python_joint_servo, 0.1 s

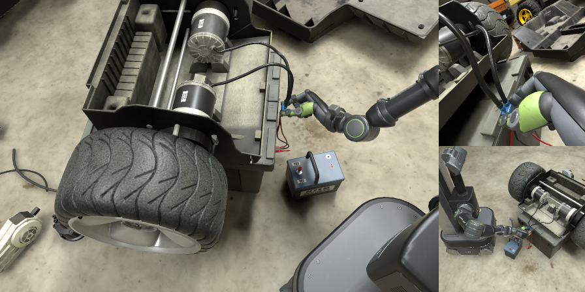R joints 136 50 11 130 -14 48 37, 526 -129 313, 62 69 -37, 70 -70 -13, 8, tips 16 32 114, 21 62 112, 7 51 61, -12 48 55, -26 45 51. Torso joints 135. Camera 172 295 1119, 42 -23 -88, -63 -77 -10
arm.servo_j([2.382, 0.870, 0.188, 2.261, -0.238, 0.845, 0.652])
arm.gripper.move(0.008)
arm.move_thumb(0.016, 0.032, 0.114)
arm.move_index(0.021, 0.062, 0.112)
arm.move_middle(0.007, 0.051, 0.061)
arm.move_ring(-0.012, 0.048, 0.055)
arm.move_little(-0.026, 0.045, 0.051)
torso.move(0.135)

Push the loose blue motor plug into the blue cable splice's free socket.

arm.servo_j([2.384, 0.866, 0.191, 2.259, -0.228, 0.838, 0.653])
arm.gripper.move(0.000)
arm.move_thumb(0.022, 0.058, 0.104)
arm.move_index(0.022, 0.046, 0.107)
arm.move_ring(-0.012, 0.047, 0.055)
